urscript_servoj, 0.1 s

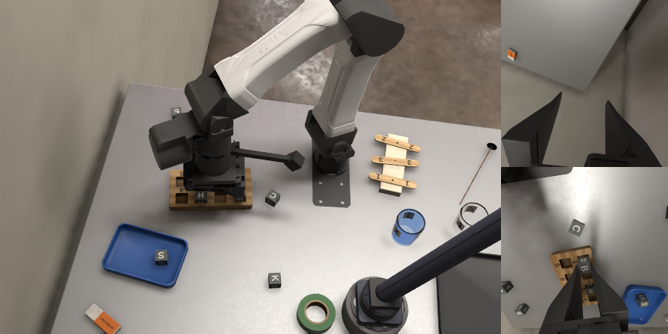R joints 26 -5 126 59 90 21, 229 -201 47, -1 0 -100, -9 100 0, 19. L joints -17 -23 126 46 72 -9, 319 329 129, 57 -15 -81, 1 98 -18, 75. Camera 217 345 973, 0 -54 -84, -100 -4 3
servoj([0.4517, -0.0835, 2.2049, 1.0276, 1.5708, 0.3644]) # right
rq_move(190) # right
servoj([-0.2899, -0.4081, 2.1920, 0.7980, 1.2548, -0.1554]) # left
rq_move(0) # left

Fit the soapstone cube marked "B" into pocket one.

servoj([0.4517, -0.0835, 2.2092, 1.0229, 1.5720, 0.3645]) # right
rq_move(203) # right
